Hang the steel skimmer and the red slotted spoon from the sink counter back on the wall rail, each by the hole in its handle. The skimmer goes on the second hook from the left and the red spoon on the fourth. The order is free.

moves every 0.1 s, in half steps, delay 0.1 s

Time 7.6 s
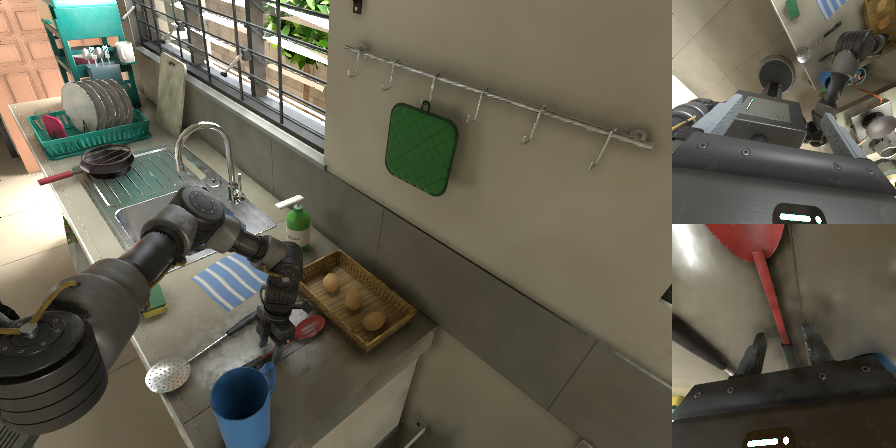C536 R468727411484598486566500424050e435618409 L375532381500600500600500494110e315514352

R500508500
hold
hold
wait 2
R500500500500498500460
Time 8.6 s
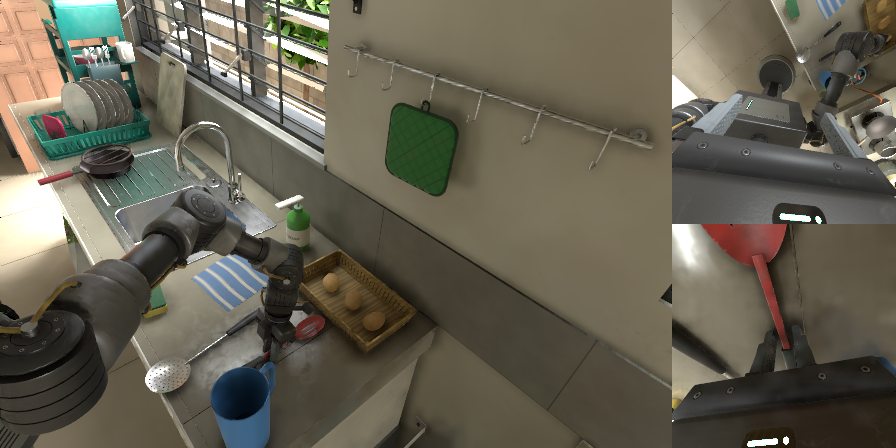C536 R469729411484598486566500425016e436619409 L375532380500600500600500494110e315514352

hold
R499496498
R498478496
R495454496
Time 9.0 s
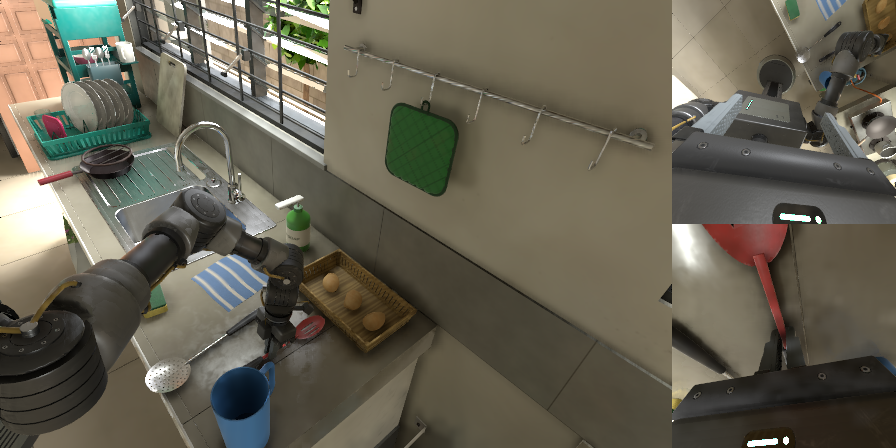C536 R468728410484598486566500425008e436619409 L375532380500600500600500494110e315514352

R493424492
R496398489
R501378486
R506368485498498501500
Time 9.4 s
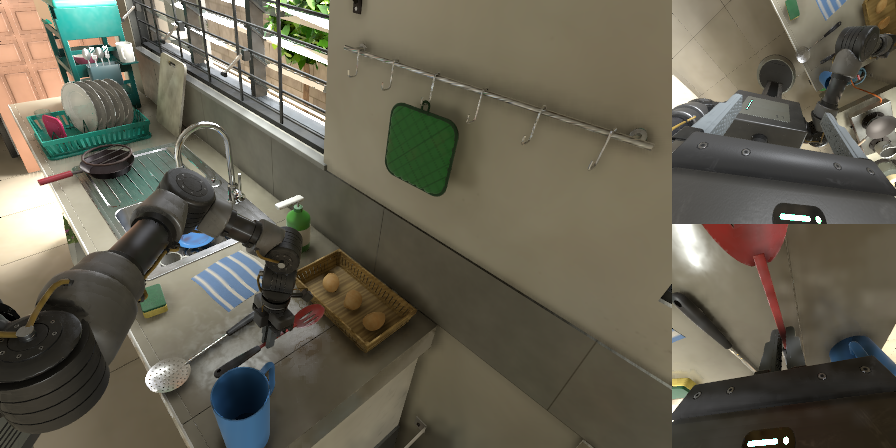C536 R468712409484598487566501425008e431609411 L375532381500600500600500494110e315514352

R514362483498488501500
R521360484496474502500e496390489
R529364482496464502500e506386481
R534364484495456503500e507392476
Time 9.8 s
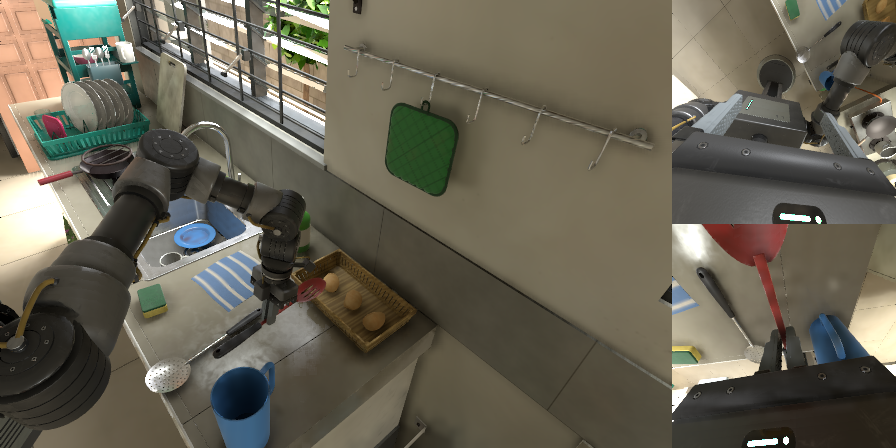C536 R471685406485598484574500433008e428590410 L375532381500600500600500494110e315514352

R541366482495452503500e509398470
R546368484495448503500e508406468
R551374486494446501500e510418467
R552380487494444501500e509426466
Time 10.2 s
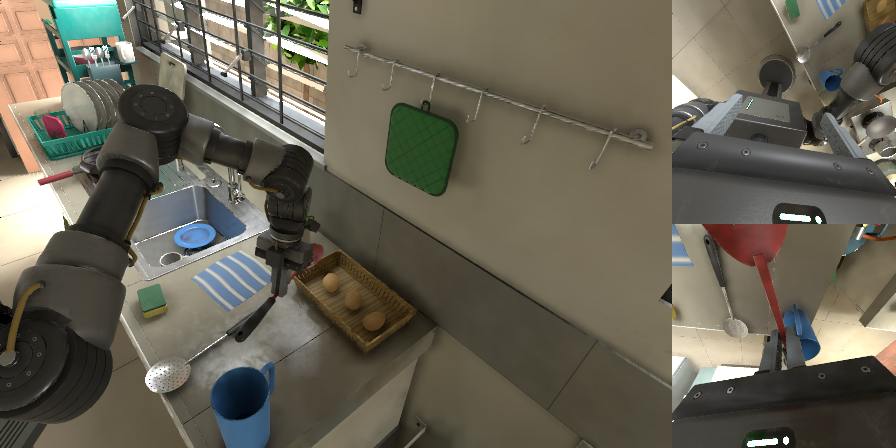C536 R478662403489597478590501457008e429569404 L375532380500600500600500494110e315514352

R553388489494442501500e508438468
R553394492494442501500
R551402493495444498500e505458477
R552406495495444498500e505456472
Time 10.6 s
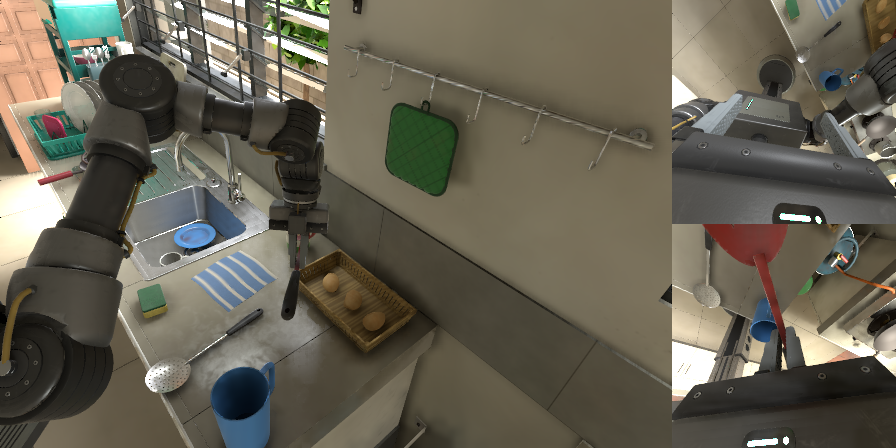C536 R488639400498596472600500496008e431556398 L375532380500600500600500494110e315514352

R552412495495444498500e505464477
R551416497495444498500
R552418499495444498500
R548424501495444498500e503480485
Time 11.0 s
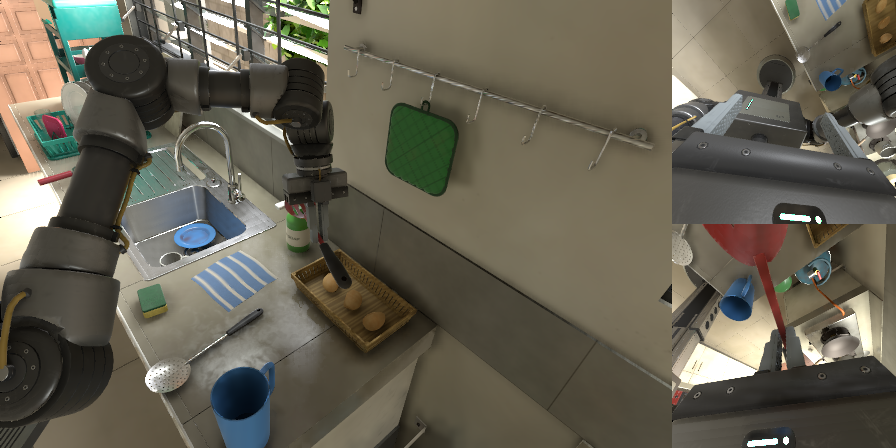C536 R500618399512595471592500540008e432549393 L375532380500600500600500494110e315514352

R549428503496444497500e501476481
R548432504497444495500e502478483
R546434505497444495500
R545434507497442495500
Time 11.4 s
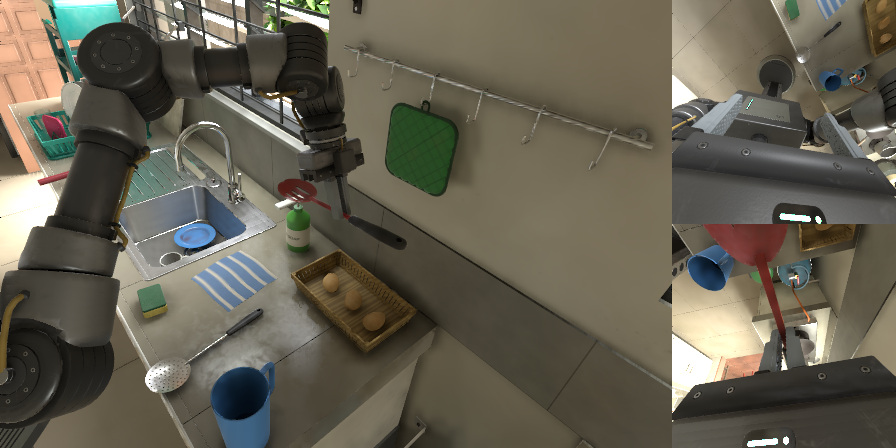C536 R510604400525594476570500572008e433544390 L375532381500600500600500494110e315514352

R543438508497442495500
R544442510497444495500e512476480
R542446511497444495500e514474476
R542446514500444496500
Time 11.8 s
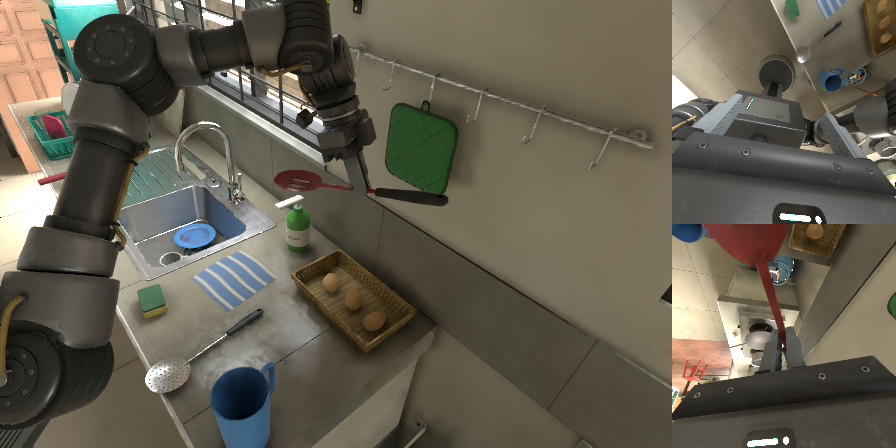C536 R519592402536592486536500593008e435541387 L375532381500600500600500494110e315514352

R539450513500444496500
R538450516500444496500e527478474
R537456518502444495500e527472467
R537456521502444495500e533474464
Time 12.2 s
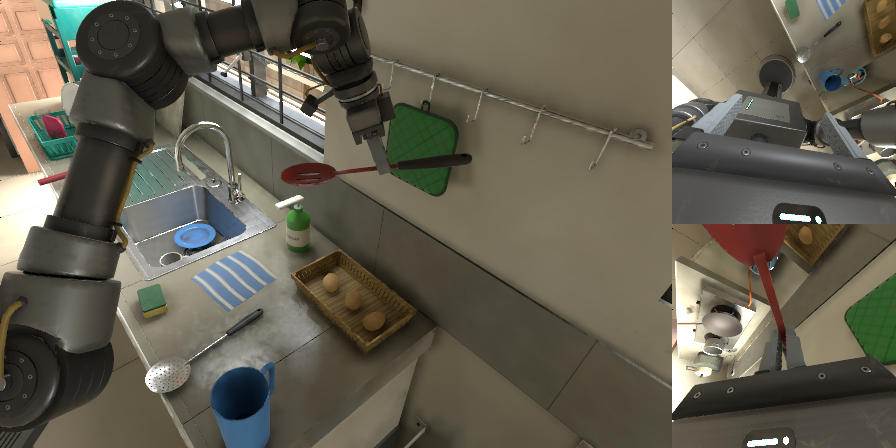C536 R527582405541591501497500600008e440537382 L375532380500600500600500494110e315514352

R535460522502442495500e542478464
R533464523502442495500e547478456
R532470526504446495500e551480456
R531474528504450495500e558486455
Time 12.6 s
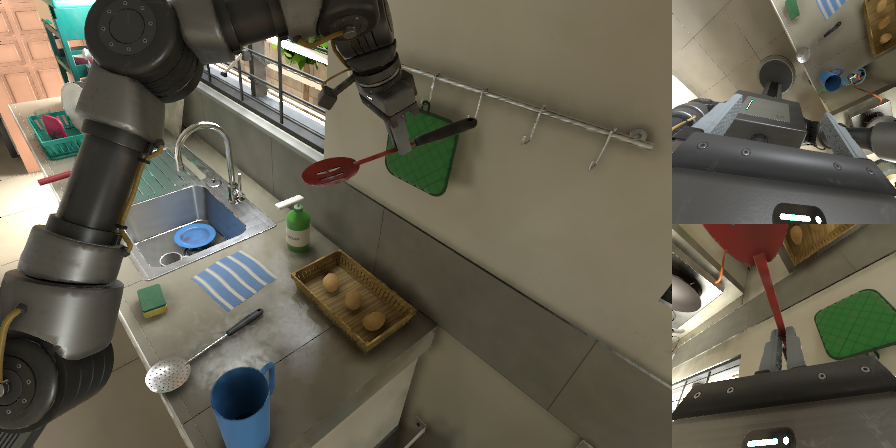C536 R533575409541590516463500593008e448531374 L375532381500600500600500494110e315514352

R531480528503458496500e559492459
R529486528503466496500
R528492526
R524498523502494499500
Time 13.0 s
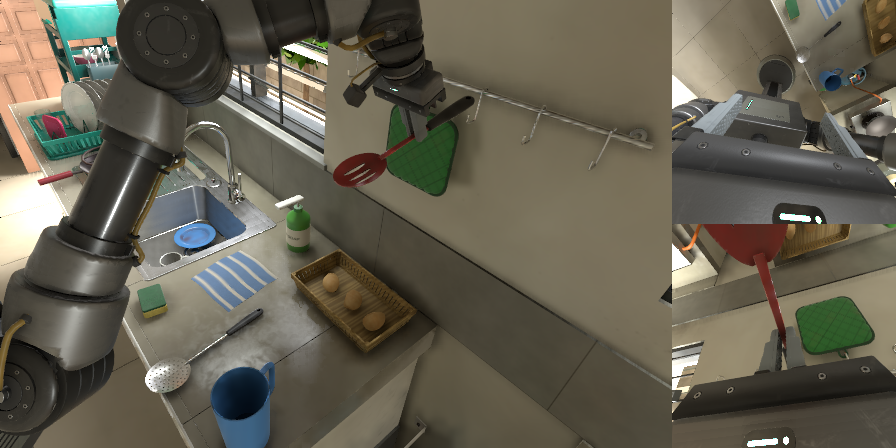C536 R540571415536588530435500576008e460530366 L375532380500600500600500494110e315514352

R515500515
hold
hold
hold
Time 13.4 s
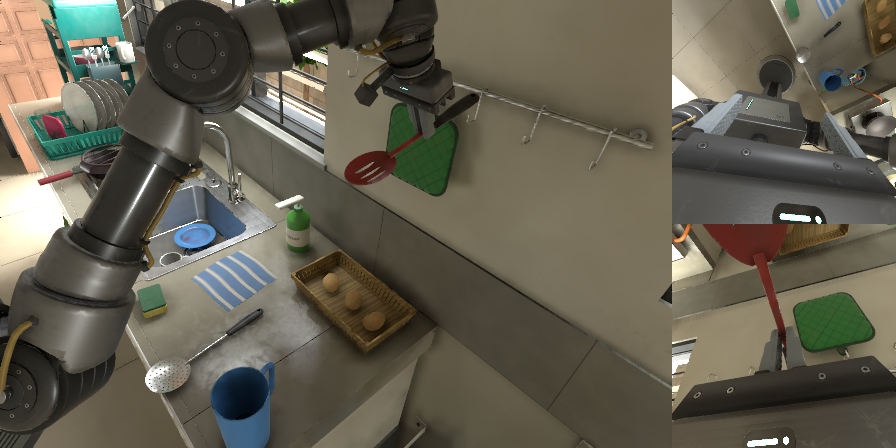C536 R543571417536588531435500576008e466532364 L375532381500600500600500494110e315514352

hold
hold
R501508502496500497504
R502514504493502495500
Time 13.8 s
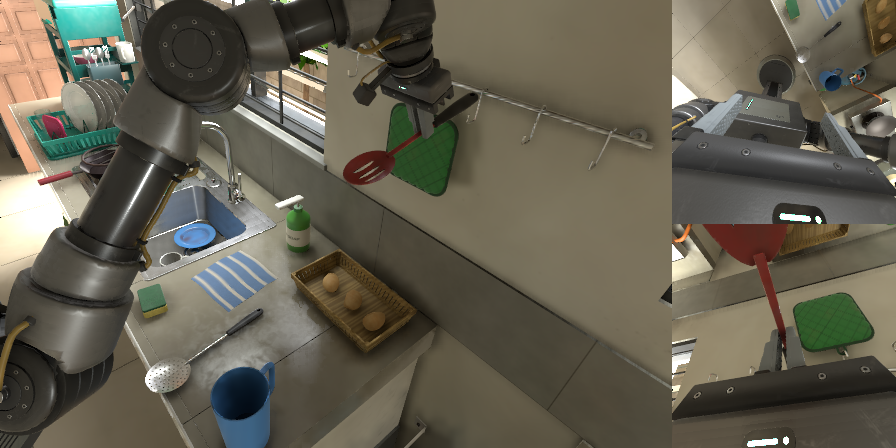C536 R543571417536588531435500576008e466532364 L375532380500600500600500494110e315514352

R502522504489502492500
R502524504486504492500
R502524504489502492500
R501520502493502495500
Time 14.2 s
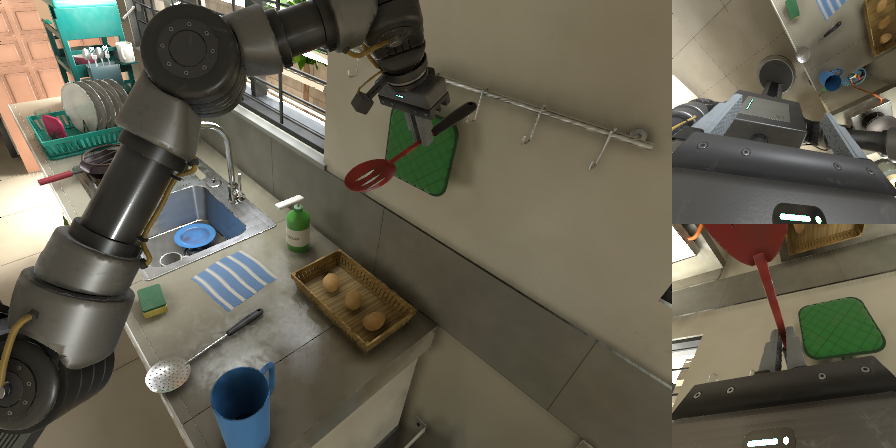C536 R544575418540588525436508576008e463534370 L375532380500600500600500494110e315514352

R503518501
R502516499
R502516499502500499500
R501516502503500496500
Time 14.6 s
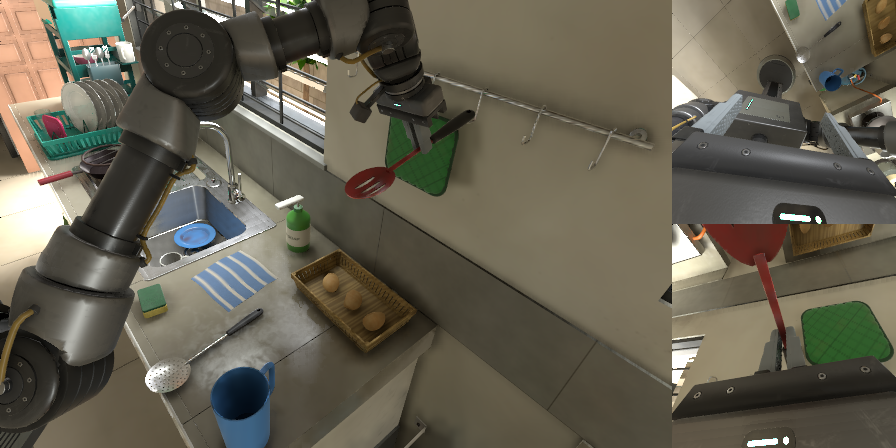C536 R544579418542588521437512577008e461536374 L375532380500600500600500494110e315514352

R499516503504500495500
R500520504505500493500
R504530507513500486500
R509540509520500478500
